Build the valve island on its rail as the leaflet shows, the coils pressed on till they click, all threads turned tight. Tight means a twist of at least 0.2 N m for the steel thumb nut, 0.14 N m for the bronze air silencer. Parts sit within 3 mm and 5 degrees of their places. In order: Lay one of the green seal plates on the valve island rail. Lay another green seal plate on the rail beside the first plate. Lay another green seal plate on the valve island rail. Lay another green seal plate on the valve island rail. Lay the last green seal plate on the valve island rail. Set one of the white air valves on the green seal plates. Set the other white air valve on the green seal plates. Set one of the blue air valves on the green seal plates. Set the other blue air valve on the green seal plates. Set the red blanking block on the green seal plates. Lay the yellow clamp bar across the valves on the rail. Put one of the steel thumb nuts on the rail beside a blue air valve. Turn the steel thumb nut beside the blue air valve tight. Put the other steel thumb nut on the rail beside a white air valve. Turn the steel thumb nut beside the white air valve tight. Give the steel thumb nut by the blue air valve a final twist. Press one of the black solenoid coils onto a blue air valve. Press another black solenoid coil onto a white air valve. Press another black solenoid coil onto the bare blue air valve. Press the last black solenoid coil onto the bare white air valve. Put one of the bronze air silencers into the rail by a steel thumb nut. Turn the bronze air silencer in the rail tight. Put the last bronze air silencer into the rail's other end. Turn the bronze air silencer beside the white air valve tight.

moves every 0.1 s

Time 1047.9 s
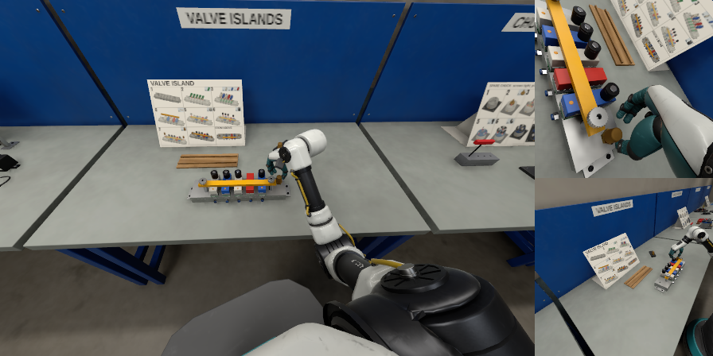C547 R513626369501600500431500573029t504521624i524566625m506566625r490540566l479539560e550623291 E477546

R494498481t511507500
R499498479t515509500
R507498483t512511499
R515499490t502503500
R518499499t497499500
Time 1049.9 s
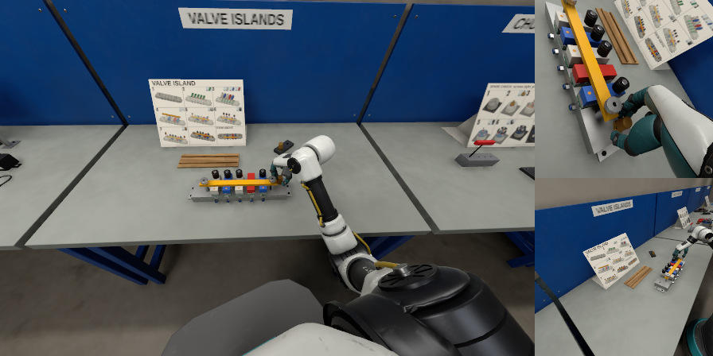C547 R518626362500600500431499572028t517529624i524568625m507575627r490540566l479539560e560625287 E477546

R514500511t497498500m499491498
R508500515m499489497
R499500516i498491499
R489499514i498492499m500499500
R483498507i500498500m500502501
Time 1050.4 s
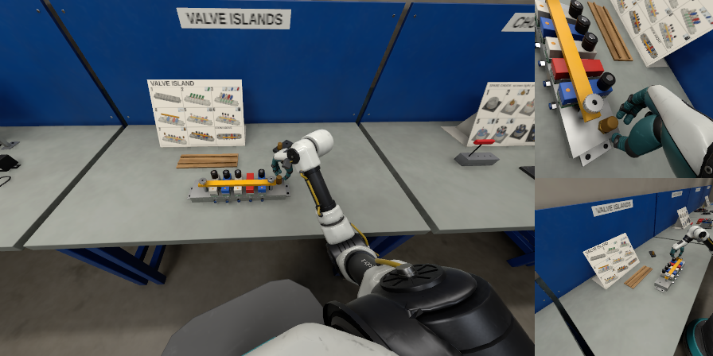C547 R518626369500600499431500573022t515527624i523565625m506564624r490540566l479539560e558622292 E477546

R481498500i500501500
R484498493
R487499486t504504500
R493499481t509507500
R497498479t514509500
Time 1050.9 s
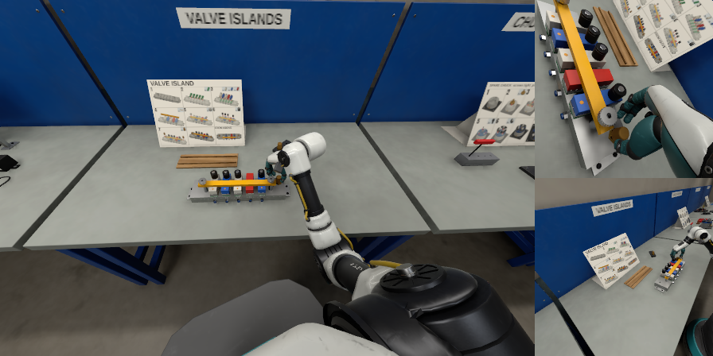C547 R512626365500600500431500573027t512523625i523566625m506566625r490540566l479539560e549625289 E477546

R499499486t513511499
R501499495t503503500
Rt498499500
Rt496497500
Rt497498500
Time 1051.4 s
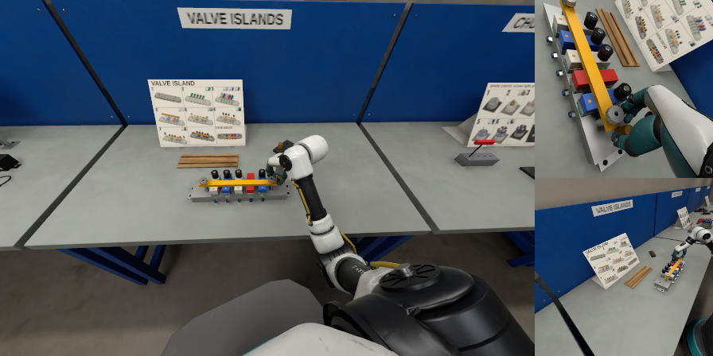C547 R513626363500600500431500573022t516528624i523566625m506566625r490540566l479539560e551626287 E477546

hold
R502498497
R510498494
R516499495
R518499501m500498499
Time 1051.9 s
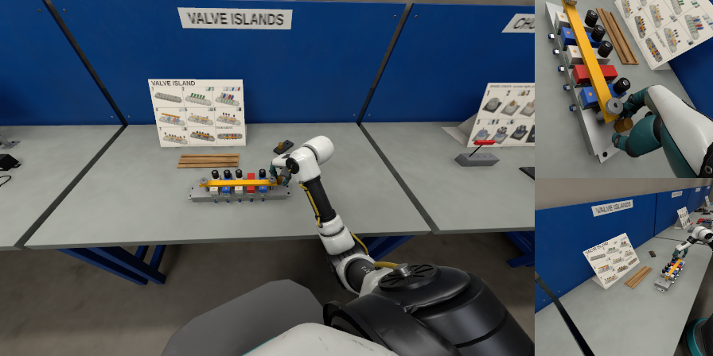C547 R517626362500600500431500573028t515527624i523566625m507575627r490540566l479539560e559625286 E477546

R516500508m500492498
R511500514m500489497
R504500516i498493499m500490497
R494500516i498491499m500498500
R485498510i499495499m500502501
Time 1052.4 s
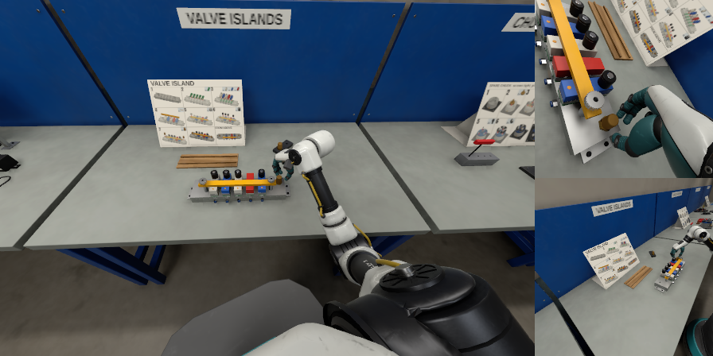C547 R518627369500600499431500573022t515527624i523565625m507564625r490540566l479539560e560622291 E477546

R481498504i500499500
R482498496i500501500
R485498489
R490499483t507506500
R496499479t513507500
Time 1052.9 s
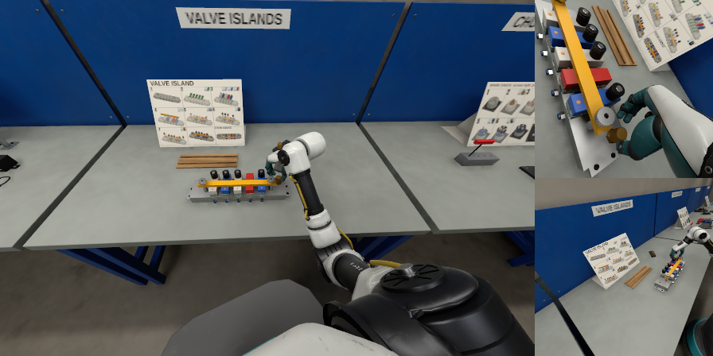C547 R512627367501600500431500573030t504521624i523566625m507566625r490540566l479539560e549625289 E477546

R503498480t516510500
R511498486t509508499
R517499495t500501500
R519499502t496498500
R516500509m499493498
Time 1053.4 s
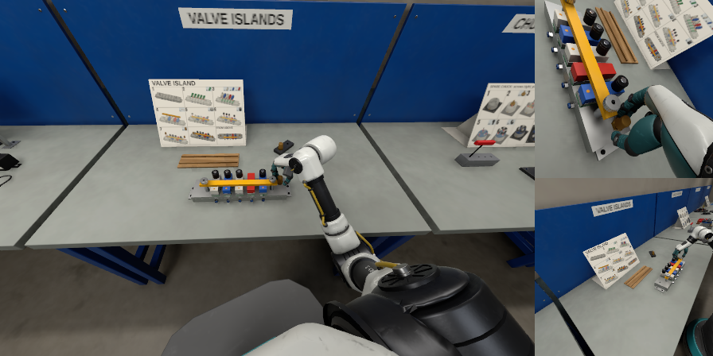C547 R519626363499600500431499572029t516529624i525570626m507575627r490540566l479539560e562624287 E477546

R511501514m498489497
R504501516m499490497
R495500515i499492499m500498500
R485498510i500495499m500501501
R480498504i500499500m500503501
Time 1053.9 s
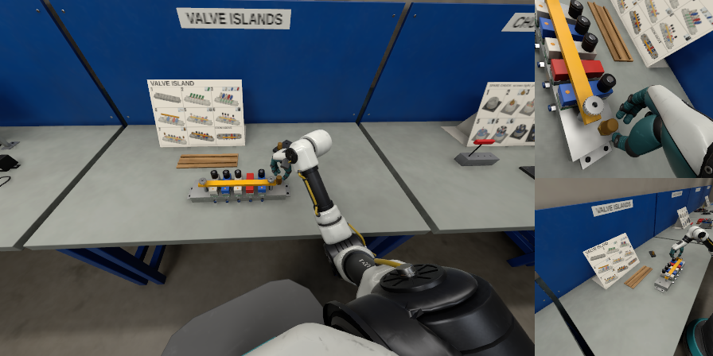C547 R516627370500600500431500573022t515527624i524565625m506565625r490540566l479539560e557622292 E477546

R482498496i500501500
R485498489
R490498483t507506500
R496498479t513507500
R503498481t516510500
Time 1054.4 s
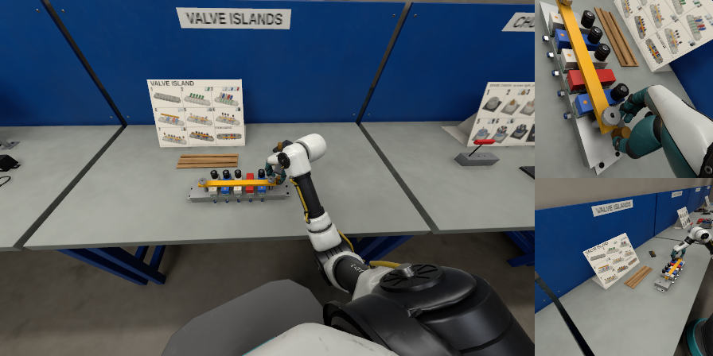C547 R512627364500600500431500573025t515526624i524566625m506567625r490540566l479539560e549625288 E477546

R512499486t509508499
R517499494t500501500
R518499502t497498500
R516500509t496497500m500493498
R511501513m499489498
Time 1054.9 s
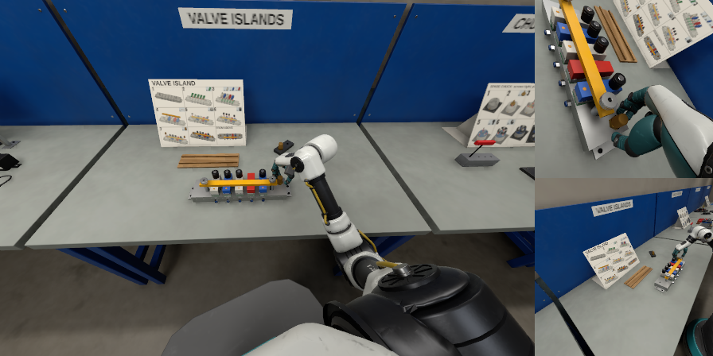C547 R520626364499600500431499572028t516528624i526573626m506569626r490540566l479539560e564623288 E477546

R504501516m500490497
R495500516i498492499m500498500
R486498511i499494499m500502500
R481498504i500499500m500503501
R481498496i500501500
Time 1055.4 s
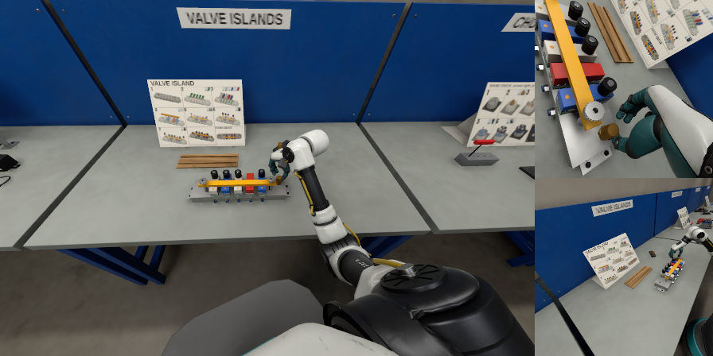C547 R515627370500600500431500573027t511523624i524565625m506566625r490540566l479539560e554623292 E477546

R485498488
R490499483t507506500
R496499479t513507501
R503498480t515510500
R511498486
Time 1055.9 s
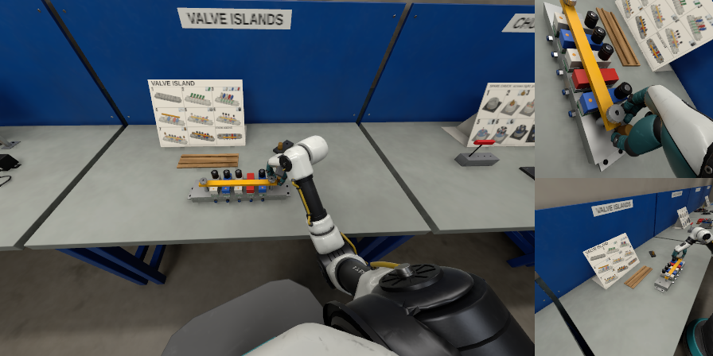C547 R514627362500600500431500573022t518529624i524566625m506566625r490540566l479539560e552626287 E477546

R517499494t500501500
R519499502t497498500
R516500509m499493498
R511501514m499489497
R504501516m499490497
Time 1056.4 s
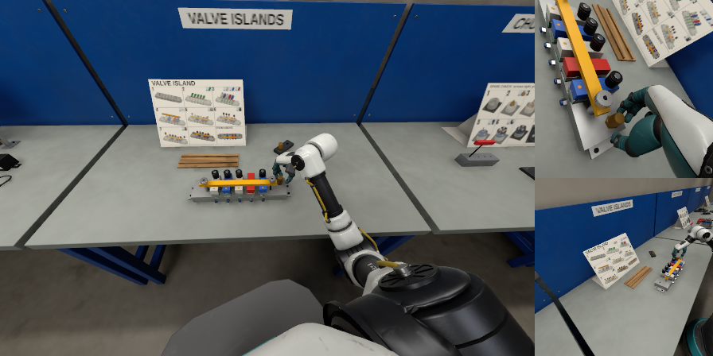C547 R520627366500600500431500573026t516528624i525571626m506566625r490540566l479539560e564622289 E477546

R495500515t499500500i498492499m500498500
R486498511i499495499m500501501
R481498504i500499500m500503501
R481498496i500501500
R485498489m500501500
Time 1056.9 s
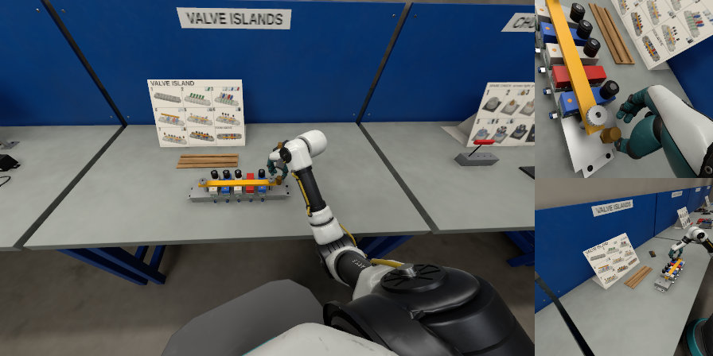C547 R513627369501600500431501573028t506523624i523565625m506566625r490540566l479539560e551623291 E477546

R491499483t507504500
R496499479t513507500
R503498480t515509500
R511498486t509508499
R517499494t500501500
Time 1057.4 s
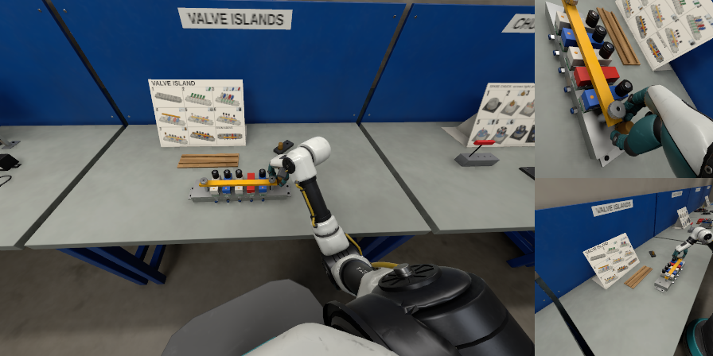C547 R515627362500600500431500573023t519529624i523566625m506568626r490540566l479539560e555626286 E477546

R519499502t497498500
R516500509t496498500m499493498
R511500514m499489497
R505500518t499499500m500489497
R496500517i498492499m500496499
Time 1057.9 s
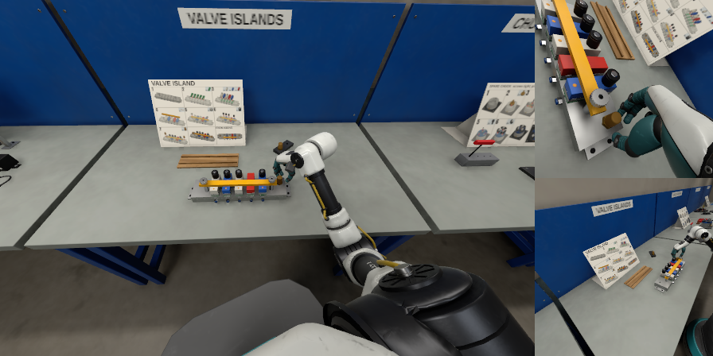C547 R520627368500600500431500573023t516528624i524567625m506564624r490540566l479539560e563622290 E477546

R486499511m500501501
R480498503i500499500m500503501
R481498495i500501500
R485498489
R490498483t507505500
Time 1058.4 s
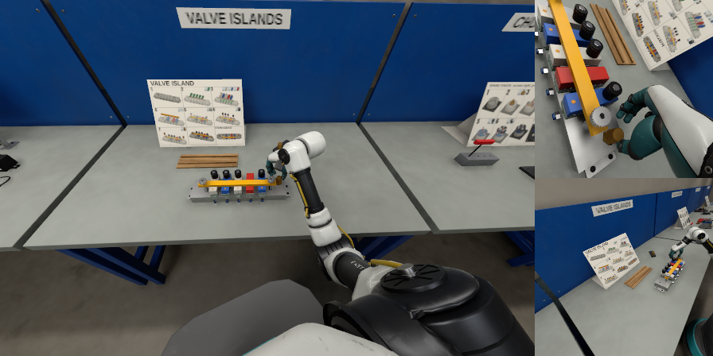C547 R513627368501600500431500573027t502524623i524566625m506566625r490540566l479539560e550624290 E477546

R496498479t513506501
R499498481t517507501
R499498489t514509500
Rt502501500
Rt497498500
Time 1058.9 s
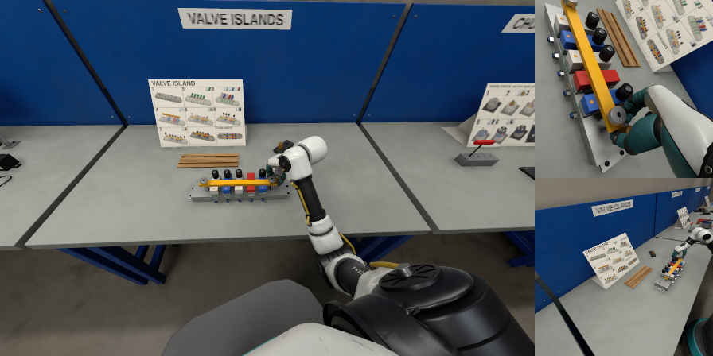C547 R513627363500600500431500573022t519529624i524566625m506566625r490540566l479539560e551626287 E477546

hold
hold
R507498495
R514498493
R517498498
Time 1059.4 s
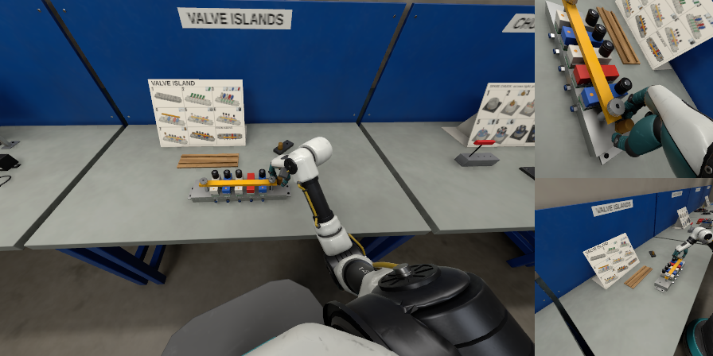C547 R516627362500600500431500572027t515527624i524566625m507573627r490540566l479539560e557626286 E477546

R517499505
R513500511m499490498
R509500517m499487497
R501500519i497494499m499490497
R491499515i498492499m500498499
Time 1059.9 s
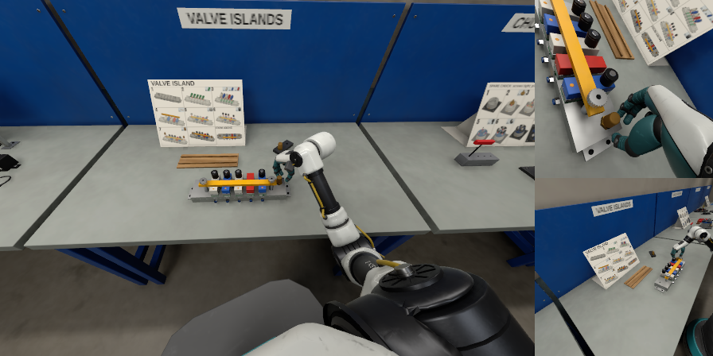C547 R519628369500600499431500573022t515527624i524566625m506563624r490540566l479539560e562622290 E477546

R483498507i499498500m500503501
R480497499i500501500
R483498492
R487498486
R493498481t510506500
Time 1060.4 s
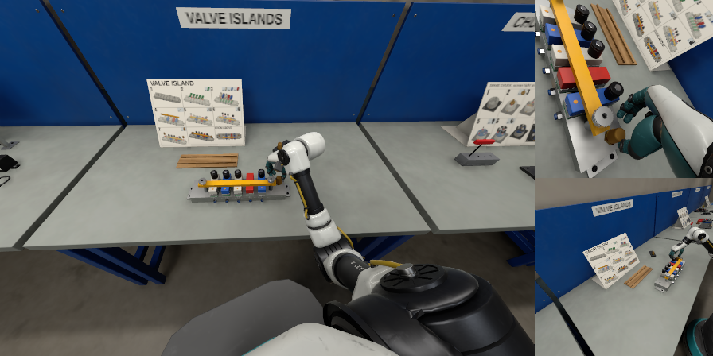C547 R513627368501600500431500573027t502524623i523566625m506566625r490540566l479539560e549624290 E477546

R499498478t516505501
R506498479t518505501
R513498488t511505499
R518499498t501500500
R518500506t497498500
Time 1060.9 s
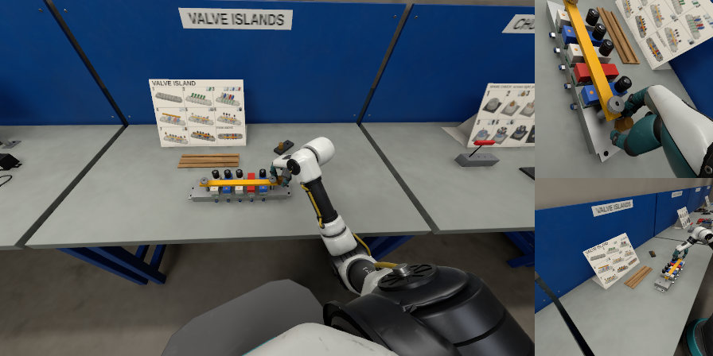C547 R518627362500600500431500572027t519529624i524567625m507576628r490540566l479539560e560625286 E477546

R515500513m499490497
R509500517m499487496
R501500518i498494499m500491497
R490499514i498493499m500499500
R483497507i500498500m500503502
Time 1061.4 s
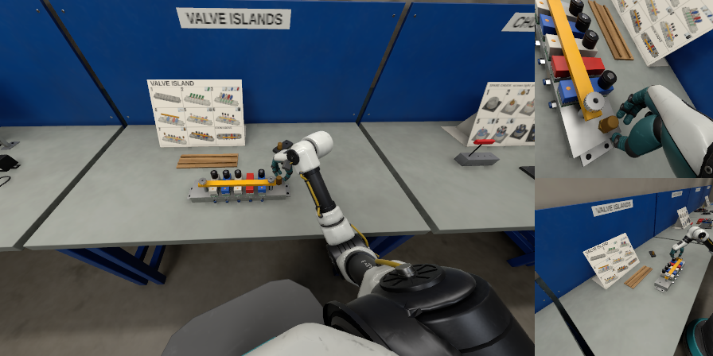C547 R517628370500600500431500573022t515527624i523566625m506564624r490540566l479539560e558622291 E477546

R480497500m500503501
R484498492
R487498486i500501500m500501500
R493498481t510506500
R498498479500498501500t516506501
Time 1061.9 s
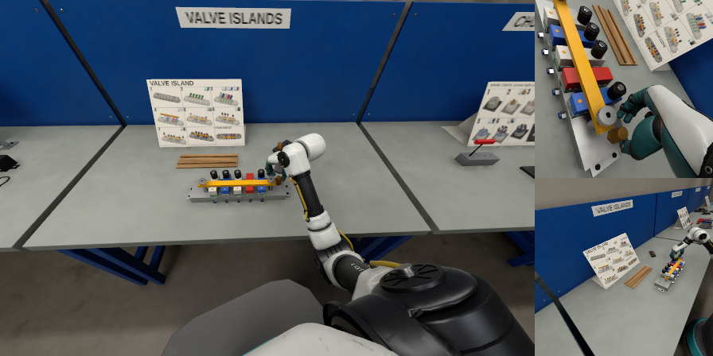C547 R512627365500600500431500572028t503523623i524566625m506566625r490540566l479539560e549625288 E477546

R502497485500485501500t518506502
R504496498500471500500t512507500
R507497506499464500500t501500500
R508497507499464500500t497498500
R505497504500477501500t495497500
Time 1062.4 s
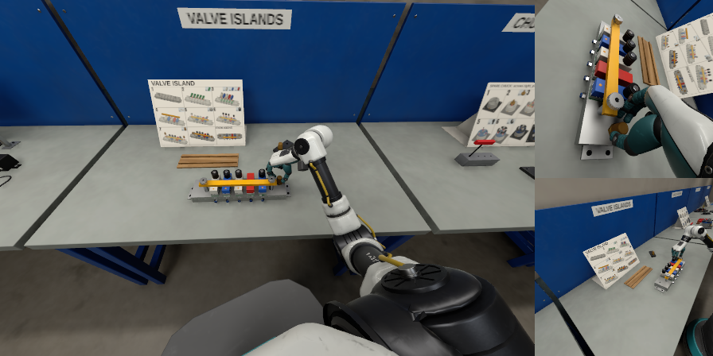C547 R515627365501600500404501528024t518528625i524567625m506566625r490540566l479539560e563618296 E477546

Rt495499500
Rt497499500
R500497498500500500500
hold
Rt501506500i500495500m500495500
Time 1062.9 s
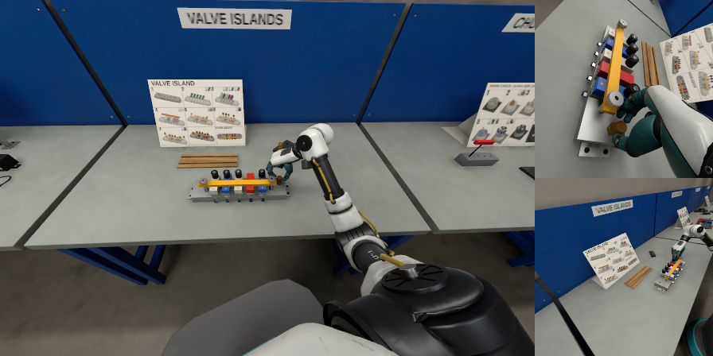C547 R515626365500600500403500526024t514527625i524566625m506566625r490540566l479539560e564617297 E477546

hold
Rt501506500i500495500m500495500
Rt500500499i500495500m500495500
Ri500495500m500495500
Rt501509498i499497499m500497499
